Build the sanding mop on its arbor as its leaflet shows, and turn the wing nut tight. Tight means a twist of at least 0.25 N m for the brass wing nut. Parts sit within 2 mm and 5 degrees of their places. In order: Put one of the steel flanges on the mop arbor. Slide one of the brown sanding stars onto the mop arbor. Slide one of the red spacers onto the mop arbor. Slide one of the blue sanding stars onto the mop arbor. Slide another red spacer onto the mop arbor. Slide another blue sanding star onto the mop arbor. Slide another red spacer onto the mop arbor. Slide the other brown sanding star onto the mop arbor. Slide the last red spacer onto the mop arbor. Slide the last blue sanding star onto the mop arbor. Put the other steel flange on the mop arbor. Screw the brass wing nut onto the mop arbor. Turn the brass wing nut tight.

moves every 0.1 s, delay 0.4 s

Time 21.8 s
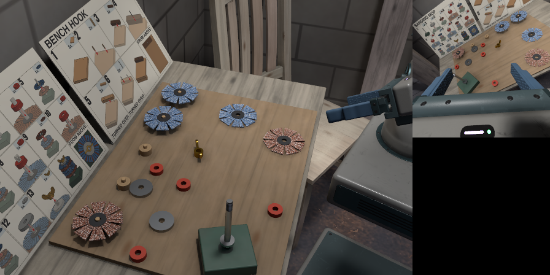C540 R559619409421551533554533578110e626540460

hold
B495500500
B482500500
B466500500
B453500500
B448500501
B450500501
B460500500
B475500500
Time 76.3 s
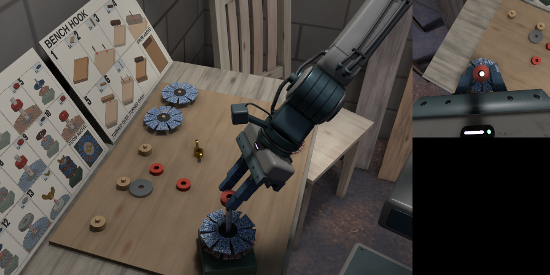C540 R510649382447583487476500597031e601552436

R500523500
R501525500
R501524500e494506484
R501519500e496505485
R500512500e497503490
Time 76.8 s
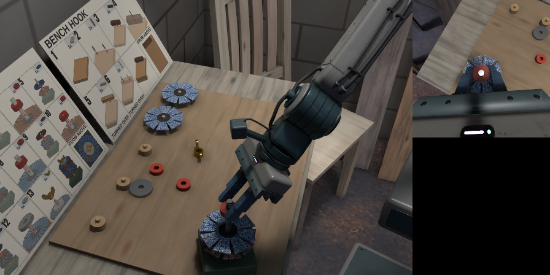C540 R510657382447583487476500597031e598554433

Re498501496
hold
R501501500
hold
hold
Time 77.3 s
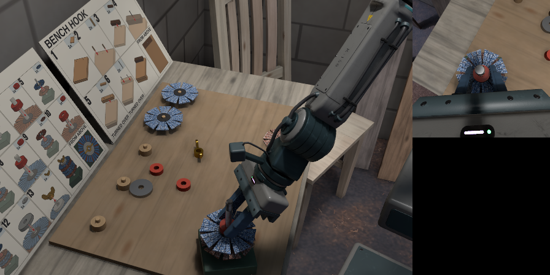C540 R510668382446583487476500597031e594557426

R500501500500500499517
hold
hold
R501499500
hold
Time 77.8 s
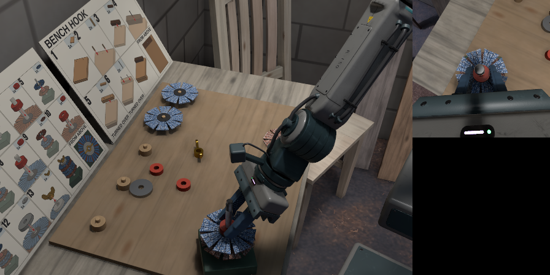C540 R510668382446583487476500597031e595557426

hold
hold
R505496502
R512492504
R522484507
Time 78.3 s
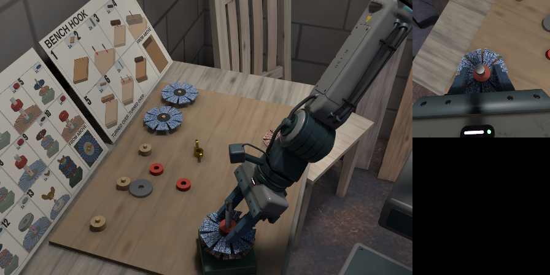C540 R511668382447584487476500597048e594557426

R528479513500502501540
R518482529500507501540
R502489544500511500540
R485498552500514499540
R478503553500516499540
R475505552500516500540
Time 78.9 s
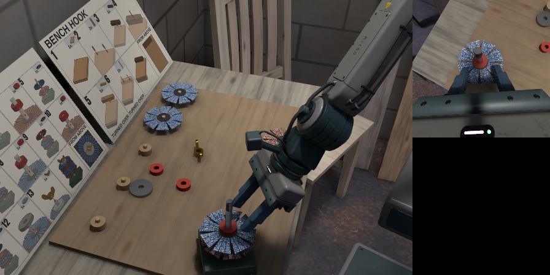C540 R519662385446583487477500597048e603552429

R474505552500516500533
R474504552500516500500
R474504552500516500500
R474504552500515500500
R474504552500515500500
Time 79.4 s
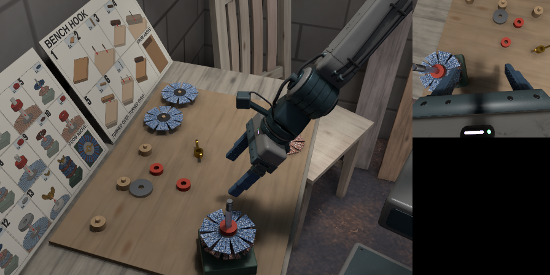C540 R512661411445583501502500600088e604551435

R475504551501516500500
R475504551501516500500
R475504551500516500500
R475505552500515501500
R475506551500515501500
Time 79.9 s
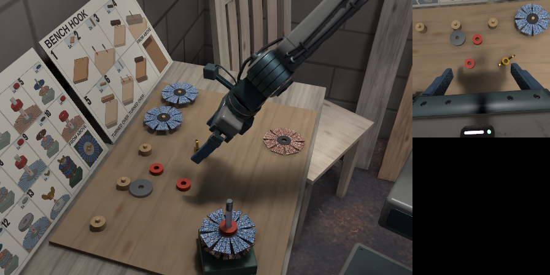C540 R498663439448584516530500595110e595556442

R476507550500515500500
R478509546500514500500
R481511540501512500500
R487511527501508501500
R493510515500505501500
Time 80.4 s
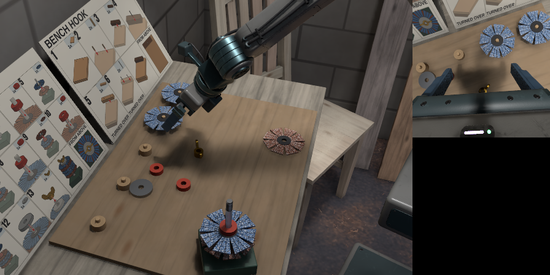C540 R484666466455584530556500583110e584566451

R497506505
R499502501
hold
hold
R498504502
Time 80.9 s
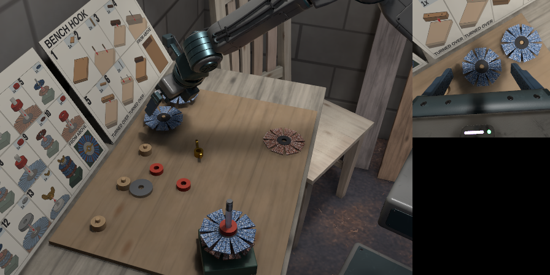C540 R476672484462584538571500571110e575577457

R496509504
R494515505
R493519506501499500500
R494521504
R497520502
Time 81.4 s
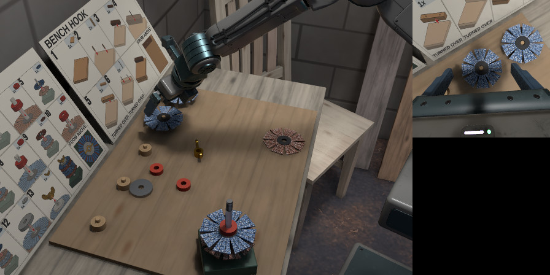C540 R475673484461584538571500570110e574578457

R500516501
R500512501
R500507500
hold
R501500500
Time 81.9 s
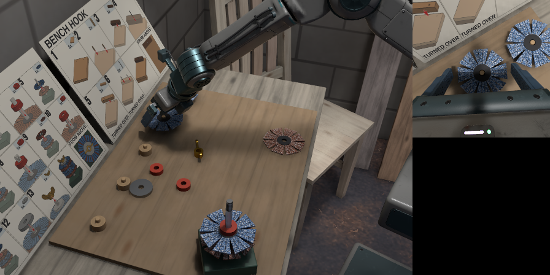C540 R472683486461584539571500571110e569585458

R501500500500500500460
R500500500500500500460
R500499500500500500460
R500500500500500500490
R500500500500500500490
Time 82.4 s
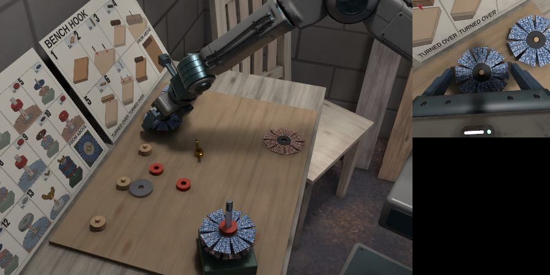C540 R473686486461584539571500571108e568586457

R500500500500500500490
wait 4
R501493500
R501485498
R504477489500497500500
R508472478500494499500
R512470466500490499500
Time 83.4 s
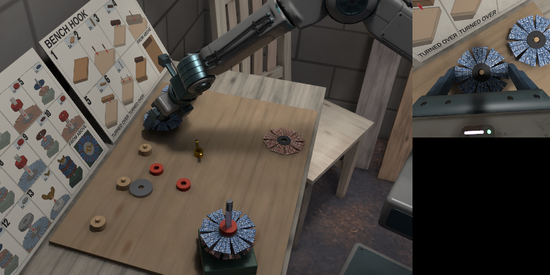C540 R472686486461584539570500571099e568587457

R515470458500488500500
R516471454500487500500
R517472453500487500500
R517473453499487499500
R517474452499487499500e524478488
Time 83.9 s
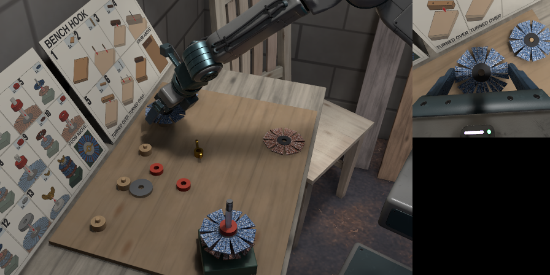C540 R476674478459584536564499577099e574577455

R517477451500487500500
R517479449500486500500
R518482449500486499500
R519484449500487499500
R519487448500487500500
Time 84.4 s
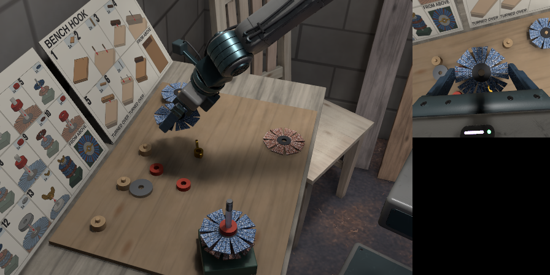C540 R485659453451584524544500590099e587562448

R519490447499487500500
R519493447499487500500
R520494447500487500500
R520495446500486500500
R520495447500487499500
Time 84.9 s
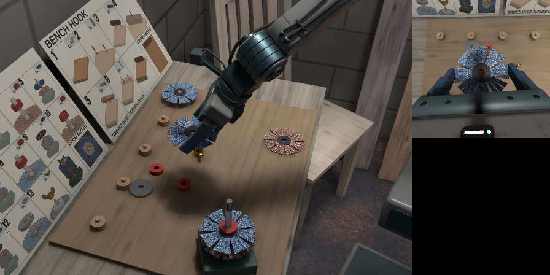C540 R494650425447584512520499598099e598554442

R518498451500489499500
R516500457500491500500
R512504469499494500500
R507505481499497500500
R503504492
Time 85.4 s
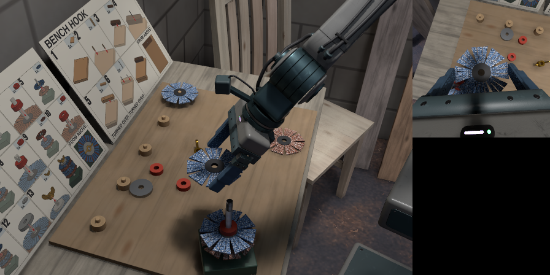C540 R505646397446584498496499600099e603552437

hold
hold
hold
hold
R500501500
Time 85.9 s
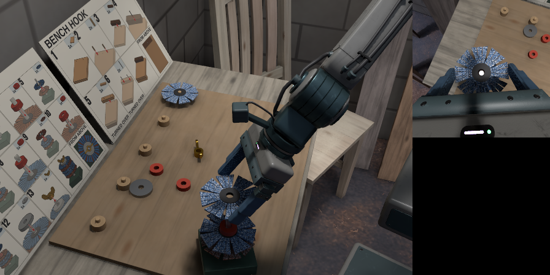C540 R511648382446584493487500599099e602552432

R500503501
R500505501
R500507500
R500510500
R500512500
R500513500
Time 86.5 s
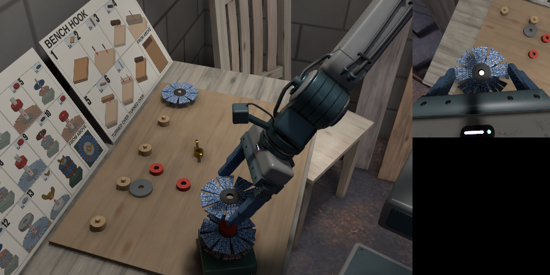C540 R511648383446584493487500599099e602552432

R500513500
R500516500
R501519500
R500522500
R501520500
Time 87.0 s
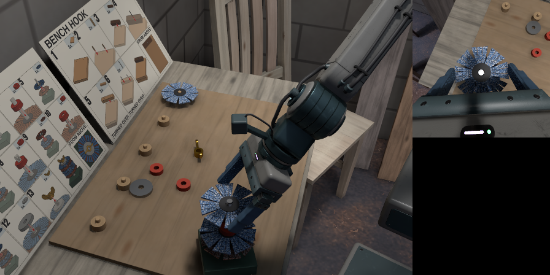C540 R511654383446584493487500599099e600553431

R501515500
R500510501
hold
R500501500
hold
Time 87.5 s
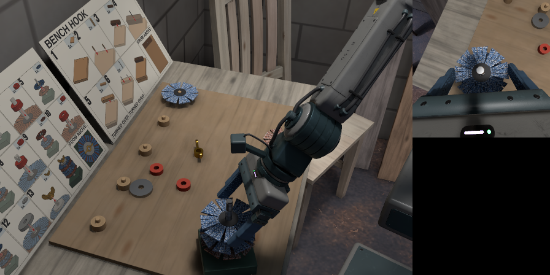C540 R511664382446584493487500599099e596556427

hold
R500500500500500500514
hold
hold
hold
hold
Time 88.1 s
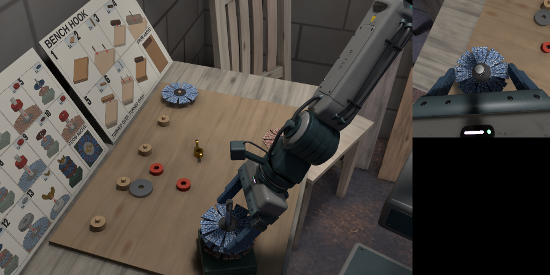C540 R511667382446584493487500599099e595557425

hold
R506496501
R513491502
R523483505
R527477508
R517470519500501500500
R501467530500502499460
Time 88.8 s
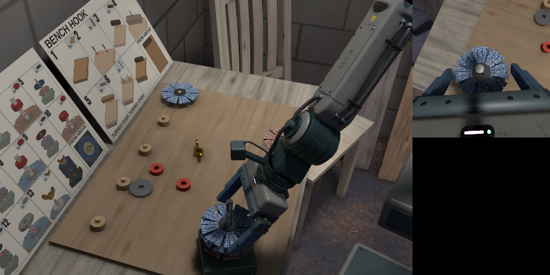C540 R511666383446584493487500599110e596557425

R484470537500503499460
R473476539501503499460
R468490540501503499476
R467505542500503499500
R468519540500504499500
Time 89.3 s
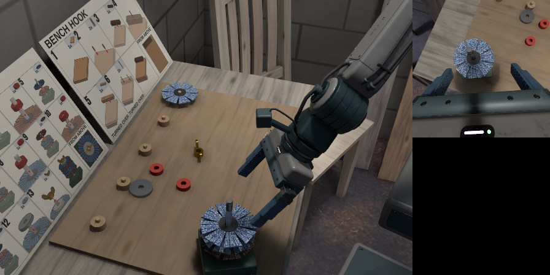C540 R520653390446584494488500599102e609549433

R471529536
R474536532500503500500
R476539530500503500500
R480538526500503500500
R484534521500502500500e476518498
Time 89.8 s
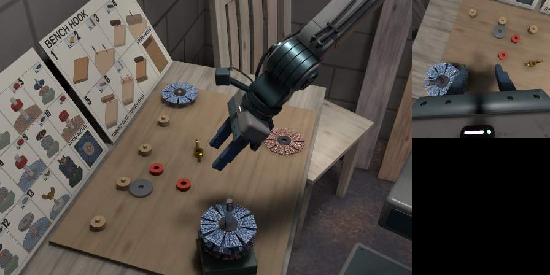C540 R504651412447585497494500600048e602552444

R488525515
R493516510500501500500
R497507505
hold
hold
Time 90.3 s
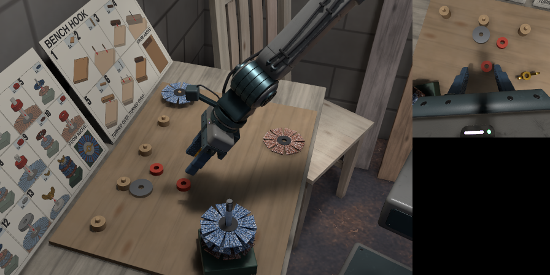C540 R492670426448585500499500600048e587563447

R498504499
R496509499
R495516499
R495519500
R497521500
